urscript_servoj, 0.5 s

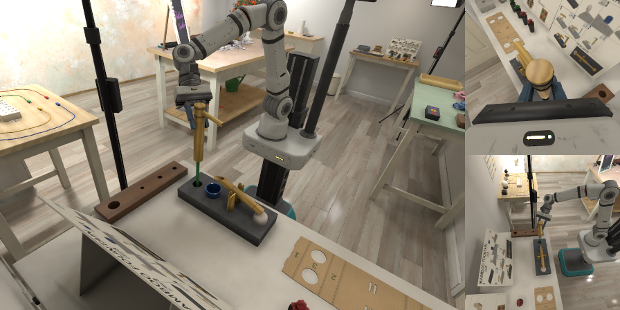R joints 19 16 102 52 64 75, 602 -15 290, 34 63 -70, 88 -48 0, 33. Torso joints 488. Base. Camera 1109 433 647, -70 -44 -56, -58 81 10
servoj([0.3232, 0.2748, 1.7767, 0.9007, 1.1216, 1.3156])
rq_move(178)
set_torso([0.488])
set_base([0.000, 0.000, 0.0000])

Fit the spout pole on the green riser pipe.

servoj([0.3234, 0.3188, 1.8431, 0.9473, 1.0550, 1.2156])
rq_move(203)
